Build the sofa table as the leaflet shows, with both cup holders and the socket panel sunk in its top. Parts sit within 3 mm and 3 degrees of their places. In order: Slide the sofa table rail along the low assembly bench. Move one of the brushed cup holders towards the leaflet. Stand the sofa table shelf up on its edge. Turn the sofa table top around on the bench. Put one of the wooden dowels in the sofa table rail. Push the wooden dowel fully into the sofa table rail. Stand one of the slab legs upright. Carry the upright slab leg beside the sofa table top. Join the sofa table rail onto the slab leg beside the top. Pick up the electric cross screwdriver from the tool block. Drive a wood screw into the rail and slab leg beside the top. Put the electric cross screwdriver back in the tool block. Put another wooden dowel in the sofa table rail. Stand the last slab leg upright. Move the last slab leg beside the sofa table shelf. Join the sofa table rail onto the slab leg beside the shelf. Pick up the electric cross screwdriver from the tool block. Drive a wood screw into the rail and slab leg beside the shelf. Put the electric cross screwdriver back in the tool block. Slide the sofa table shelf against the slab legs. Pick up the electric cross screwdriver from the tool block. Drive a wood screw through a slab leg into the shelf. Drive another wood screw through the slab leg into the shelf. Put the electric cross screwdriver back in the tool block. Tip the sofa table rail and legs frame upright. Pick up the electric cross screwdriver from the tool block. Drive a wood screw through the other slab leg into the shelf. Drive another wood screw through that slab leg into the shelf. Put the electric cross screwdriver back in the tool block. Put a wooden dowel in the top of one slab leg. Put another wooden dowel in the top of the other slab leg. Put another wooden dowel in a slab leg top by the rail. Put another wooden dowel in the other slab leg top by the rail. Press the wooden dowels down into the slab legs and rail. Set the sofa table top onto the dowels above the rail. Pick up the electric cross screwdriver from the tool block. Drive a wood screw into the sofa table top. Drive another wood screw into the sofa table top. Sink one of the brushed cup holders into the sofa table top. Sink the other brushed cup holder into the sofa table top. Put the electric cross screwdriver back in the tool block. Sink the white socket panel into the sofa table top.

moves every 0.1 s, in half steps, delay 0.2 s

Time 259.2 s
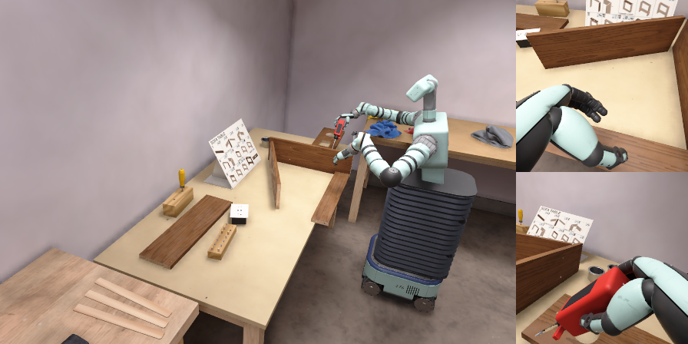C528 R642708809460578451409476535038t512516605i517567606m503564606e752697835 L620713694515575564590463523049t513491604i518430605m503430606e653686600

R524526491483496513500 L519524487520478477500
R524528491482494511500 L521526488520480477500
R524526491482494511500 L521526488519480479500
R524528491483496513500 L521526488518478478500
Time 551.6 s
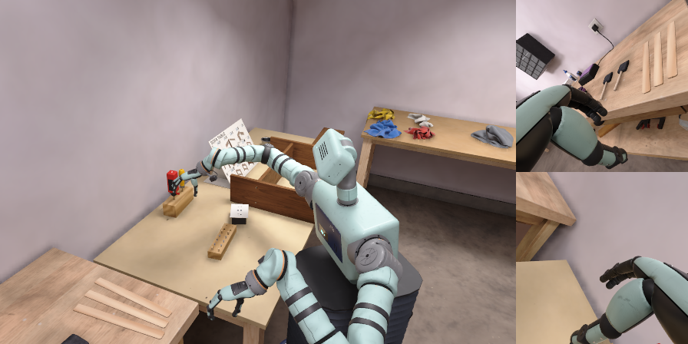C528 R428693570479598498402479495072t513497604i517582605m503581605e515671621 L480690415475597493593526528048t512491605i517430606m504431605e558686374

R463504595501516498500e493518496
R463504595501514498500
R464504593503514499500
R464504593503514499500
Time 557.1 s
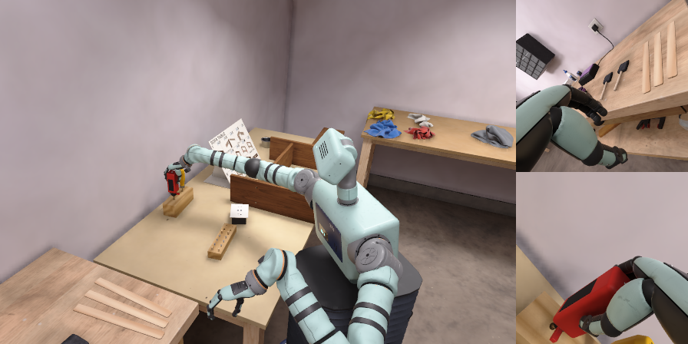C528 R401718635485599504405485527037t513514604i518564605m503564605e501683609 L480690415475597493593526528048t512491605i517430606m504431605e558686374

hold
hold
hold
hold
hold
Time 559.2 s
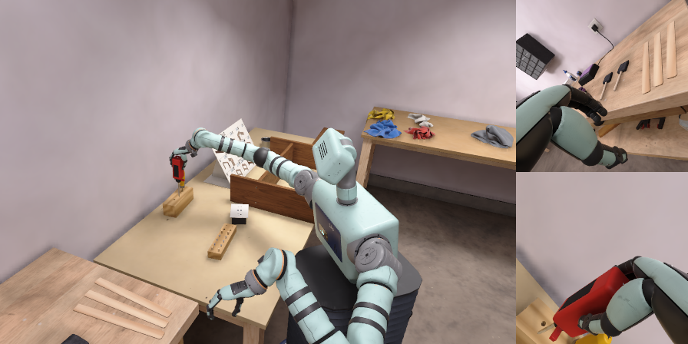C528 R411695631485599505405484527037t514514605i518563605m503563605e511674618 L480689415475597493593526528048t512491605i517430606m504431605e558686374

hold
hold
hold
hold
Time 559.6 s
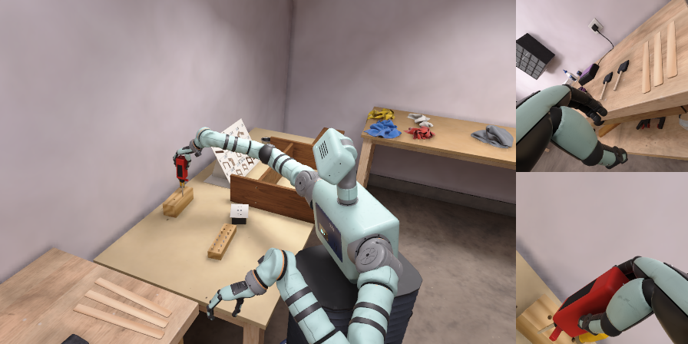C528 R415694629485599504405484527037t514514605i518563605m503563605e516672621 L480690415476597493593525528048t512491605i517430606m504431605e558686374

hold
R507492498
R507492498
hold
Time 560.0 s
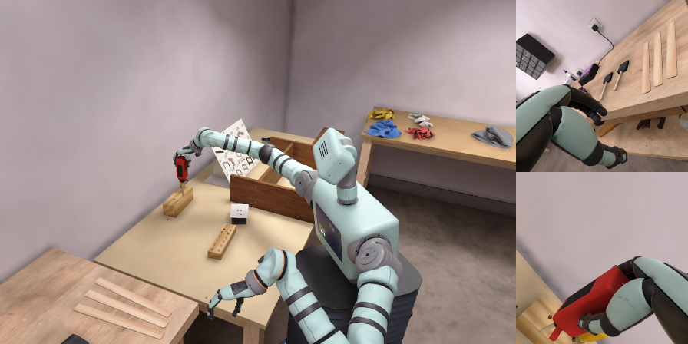C528 R415694629485599504405485527037t514514605i518563605m503563605e516671621 L480690415475597493593526528048t512491605i517430606m504431605e558686374

hold
Re491514495
R503492497e482548486
R503494497e468572475
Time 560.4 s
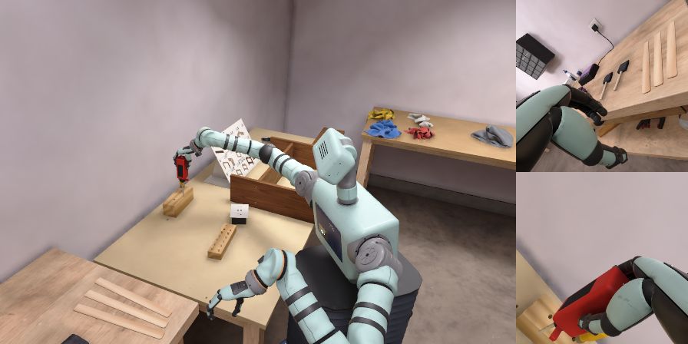C528 R415694629485599504405485527037t514514605i518563605m503563605e516671622 L480690415476597493593526528048t512491605i517430606m504431605e558686374

Re462578462
Re455572452
R504494499e451562442
Re448552433
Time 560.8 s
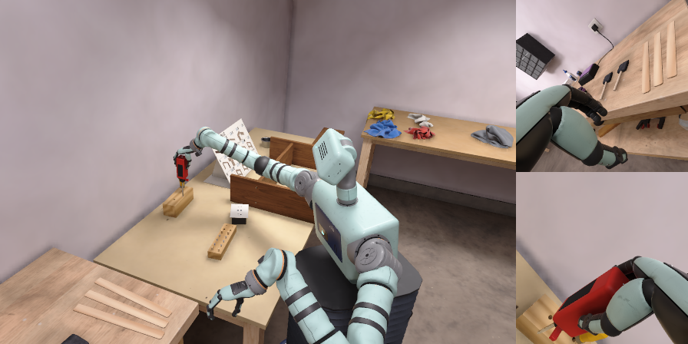C528 R415694629485599503405485527037t514514605i518563605m503563605e511684617 L480690415476597493593526528048t512491605i517430606m504431605e558686374

Rt501529491i499491498e444540425
Re455522437
hold
hold
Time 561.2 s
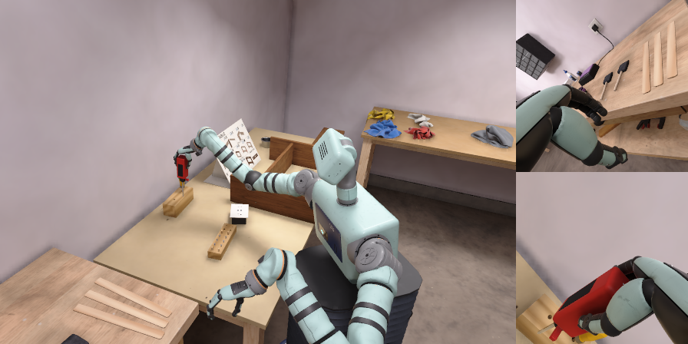C528 R415694629485599503405485527037t514514605i518563605m503563605e501696603 L480690415476597493593526528048t512491605i517430606m504431605e558686374

R505494497
hold
hold
R506492489
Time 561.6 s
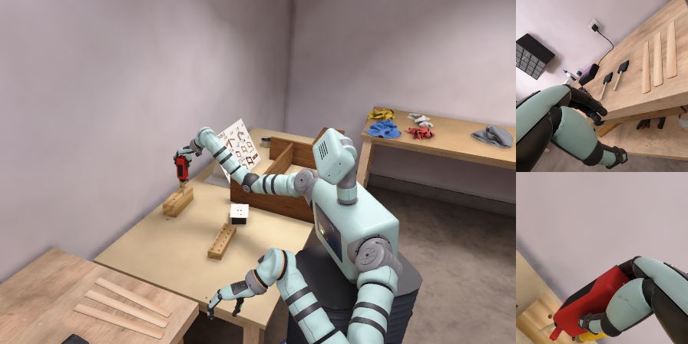C528 R416694629485599504405485527036t514514605i517564605m503563605e498698600 L480690415475597493593526528048t512491605i517430606m504431605e558686374

R511490478500498500500t500529491i500490498
R519486462500494500500
R525482447500492500500
R531478430500490500500
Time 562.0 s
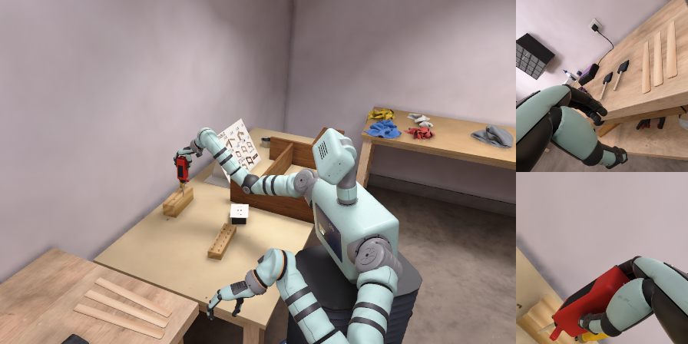C528 R417694626485599504405485526036t513514605i517564605m503563605e499699599 L480690415476597493593526528048t512491605i517430606m504431605e558686374

R535476417499488502500
R538476409499486502500e489530456
R539476405498486499500
R540476404498486499500
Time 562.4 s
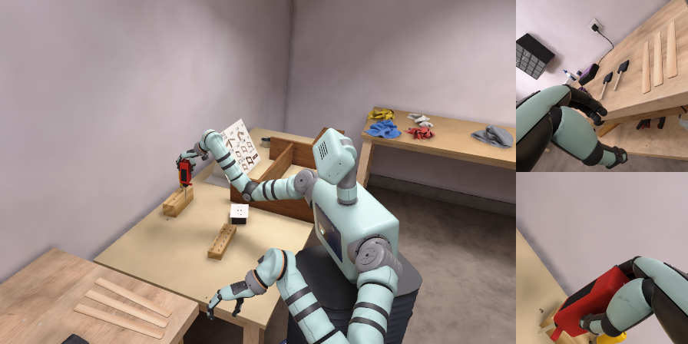C528 R423690610483599503403483518037t513514605i517564605m503563605e498705594 L480690415476597493593526528048t512491605i517430606m504431605e558686374

R540474404500486500500
R539474405500486500500e497506484
R540474408500484500500e511492531
R540474408498484499500e518476562
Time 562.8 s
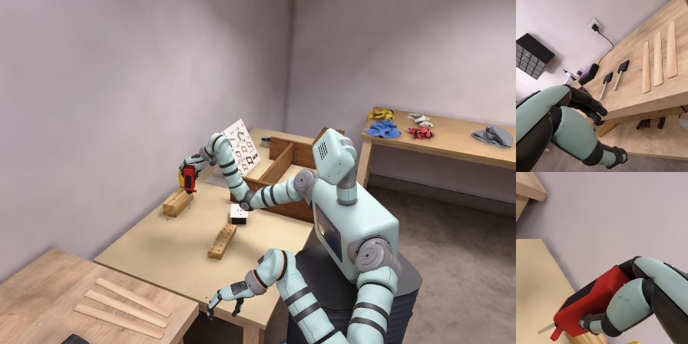C528 R431686588482598502402482508037t513514605i518564605m503563605e496711584 L480690415476597493593526528048t512491605i517430606m504431605e558686374

R541476406498486499500e518458573
R541478406498486499500e513442569
R541476406496484499500e504432554
R541476406496484499500e489438526
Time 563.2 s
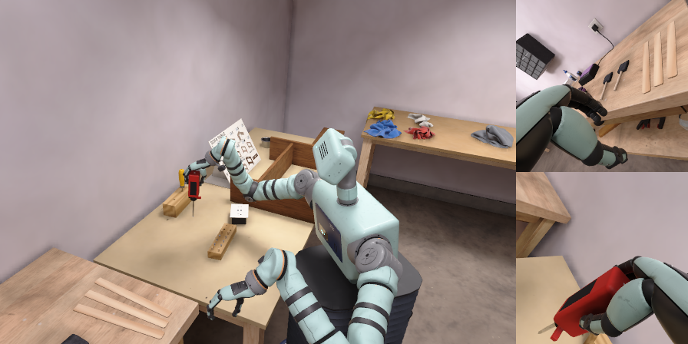C528 R440682568481598501402481497037t513514605i518564605m503563606e499705595 L480689415475597493593526528048t512491605i517430606m504431605e558686374

R541476406497486501500e477450499
R541476406497486501500e468456481
R541474406497484501500e464456469
R540474408497486501500e463458465
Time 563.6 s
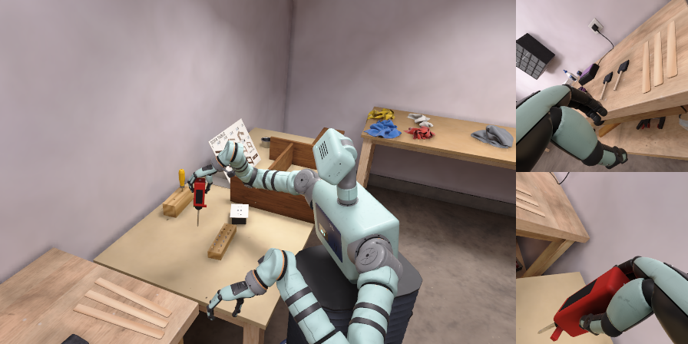C528 R448678547481598498403481487037t512515605i518564605m503563606e498691602 L480690415476597493593526528048t512491605i517430606m504431605e558686374

R539474412497486501500e464460457
R533478424497488501500e468468456
R529480438498490499500e472476462
R521484454498492499500
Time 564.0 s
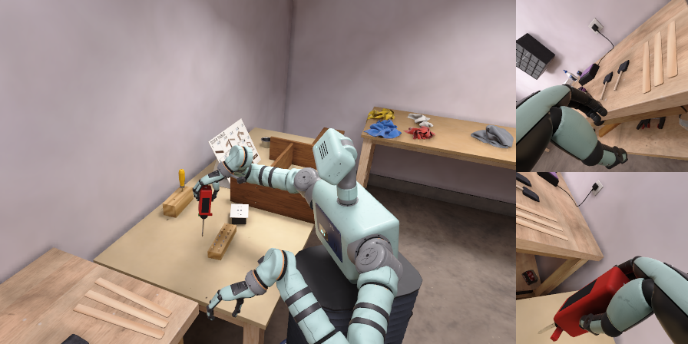C528 R456674527480598496405480477037t513514605i518564605m503563606e490681595 L480690415476597493593526528048t512491605i517430606m504431605e558686374

R514488471
R509490486499498502500m501486496
hold
R504494501498498499500
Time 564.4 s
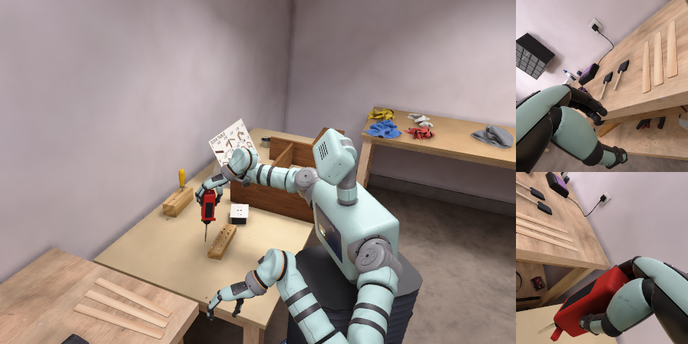C528 R459672518480598495406480473037t513514605i518564605m503563606e486675589 L480690415476597493593526528048t512491605i517430606m504431605e558686374

hold
hold
hold
hold
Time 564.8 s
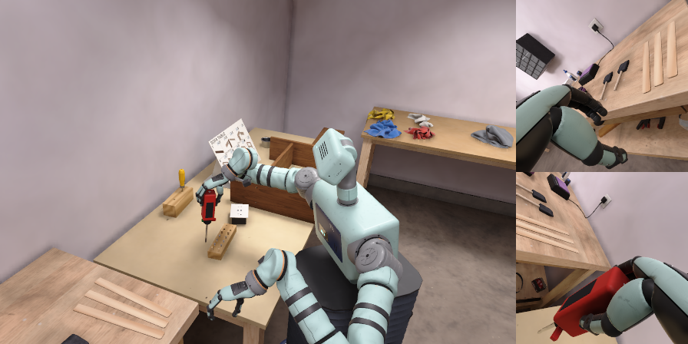C528 R459672518480598494406479472037t512514605i518564605m504563606e485675588 L480690415476597493593526528048t512491605i517430606m504431605e558686374

R501496503
hold
R501496503
hold
hold
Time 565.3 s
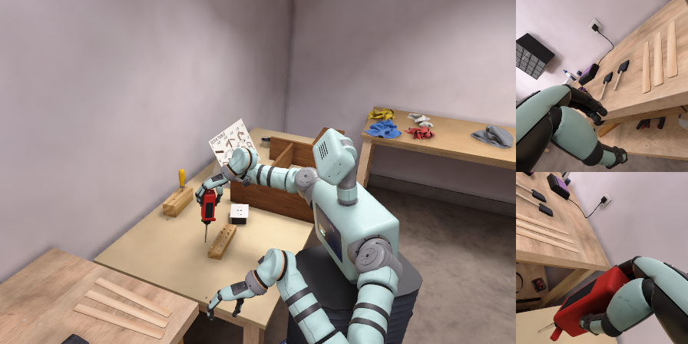C528 R459672518480598494406479472037t512514605i518564605m504563606e486676588 L480690415475597493593526528048t512491605i517430606m504431605e558686374

hold
B500503494
B499509484
B497515472
Rt503528492m500486495 B496521461
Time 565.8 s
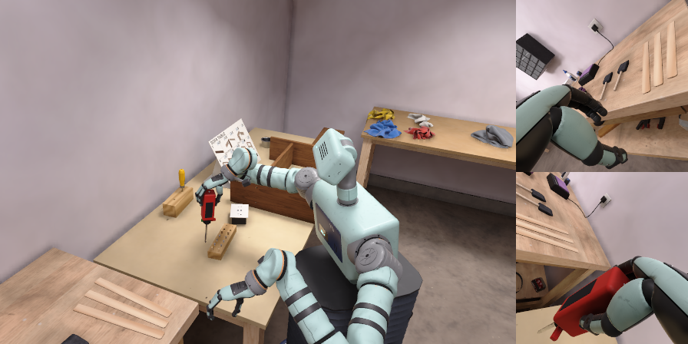C528 R459672519480598494406479473037t512514605i518564605m504563606e486676589 L480690415475597493593526527048t512491605i517430606m504431605e557686374

B496527451
B496531442
B496535434
B496538429
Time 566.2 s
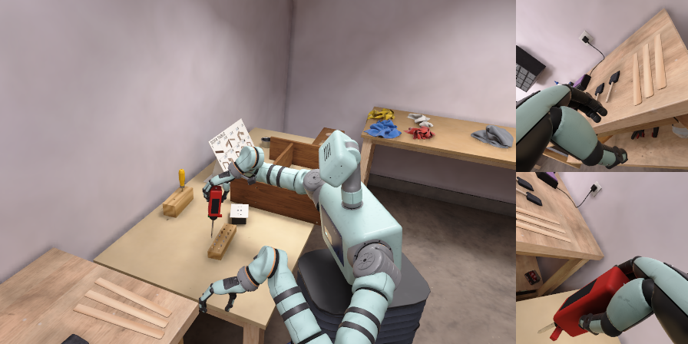C528 R466672526480598496403479484036t514514605i518564605m503563605e501676592 L474689421475597496595526516048t512491605i517430606m504431605e546686371

B495540426
B495540426
B496540427
Rt500529492i500491499 B496538430
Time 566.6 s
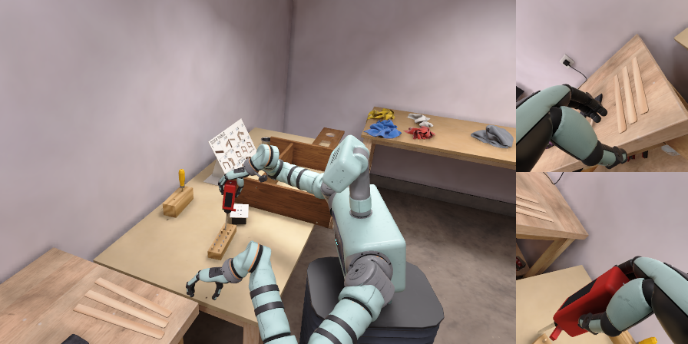C528 R479672537480598501402480505036t514514605i518564605m503563605e527676594 L464690433475597501597525495048t512491605i517430606m504431605e524686369

B496535435
B496531441
B496526450
B497521461
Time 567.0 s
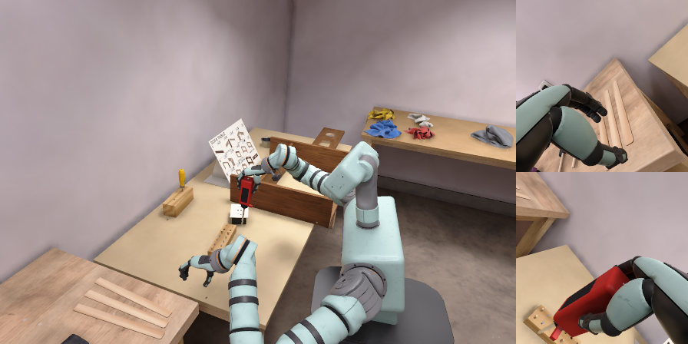C528 R494672545480598505406479526037t514514605i518564605m503563605e554676591 L457690446475597507593526474048t512491605i517430606m504431605e502686371

B498515472
B498509484
hold
hold
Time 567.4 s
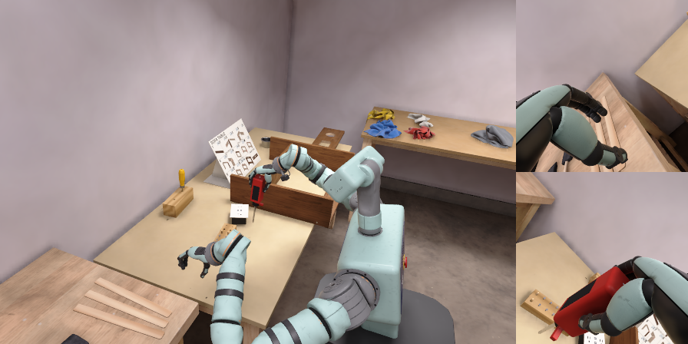C528 R504672548481598508410479538037t513514605i518564605m503563605e569676586 L455690455476597510589526463048t512491605i517430606m504431605e489686375

hold
hold
hold
R496500501
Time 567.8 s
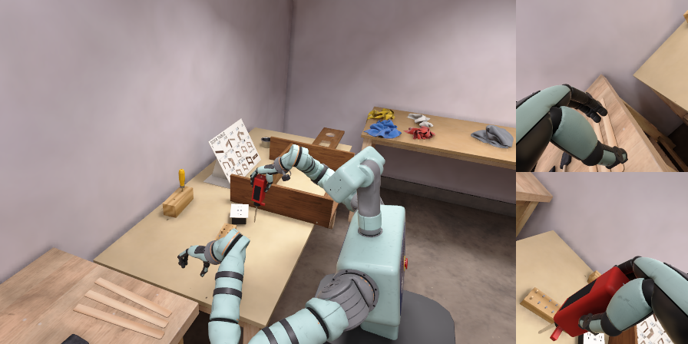C528 R505672549481598508410479539037t513514605i518564605m503563605e570676585 L455690456477597510589526462048t512491605i517430606m504431605e488686375

R487508508
R475520517499500497500
R465530524
R453538533499500497500e474574469
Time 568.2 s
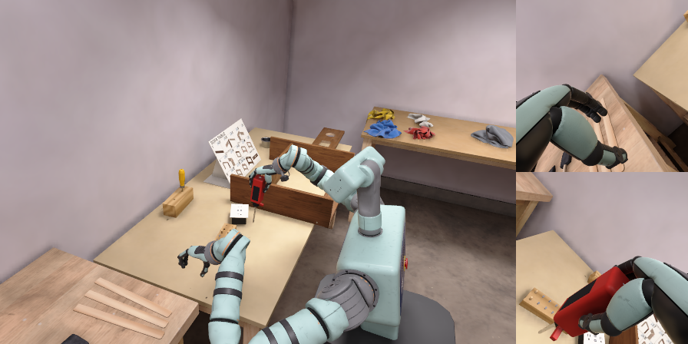C528 R503673549481598508410479539037t513514605i518564605m503563605e569678585 L455690456477597510589526462048t512491605i517430606m504431605e489686375

R443548538499500496500e471580461
R438554541499500496500e473570460
R436554542499500497500
R438552541499500497500
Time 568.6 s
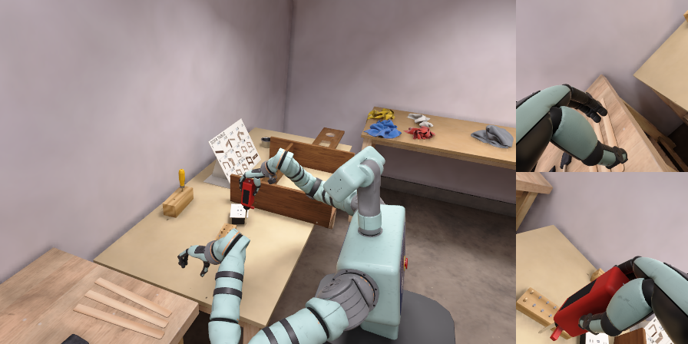C528 R492683557485599506409484539037t513514605i518564605m503563605e565692579 L455690456477597510589526462048t512491605i517430606m504431605e489686375

R443550540499500497500
R451542535501500498500
R460532527
R471522518500500500500
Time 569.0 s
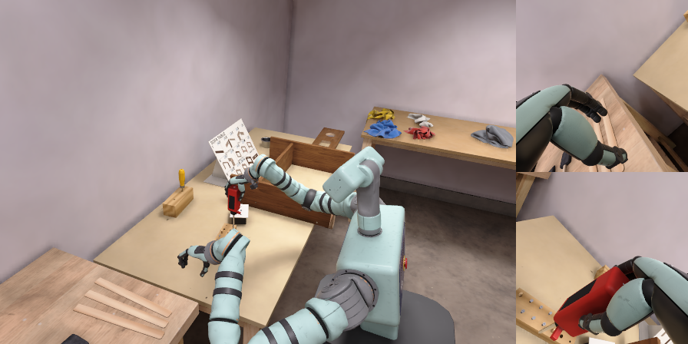C528 R478696566489599504409488539037t513514605i518564605m503563605e560701572 L455690456477597510589526462048t512491605i517430606m504431605e489686375

R484512512
hold
R502494501
R503494499
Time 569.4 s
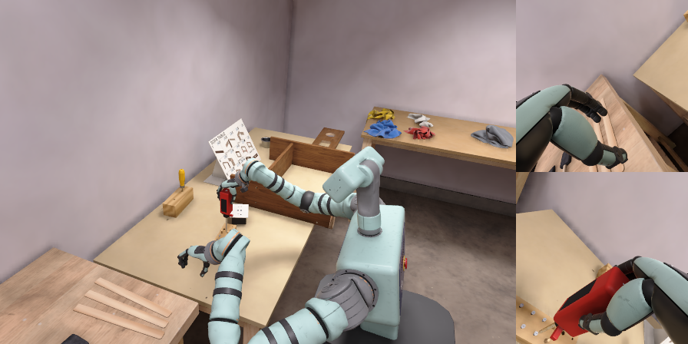C528 R471703571490599504408490539037t513514605i518564605m503563605e558701570 L455690456477597510589526462048t512491605i517430606m504431605e489686375

hold
hold
R503498499
R502502501
R502506501
